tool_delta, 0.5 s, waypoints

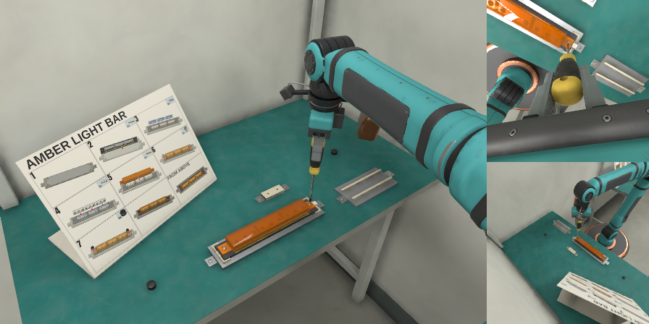R 168 530 699, 0 100 0, 25 0 97, 31. Camera 732, 0 63 78, 100 1 0

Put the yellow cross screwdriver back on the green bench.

R534455466497489441490
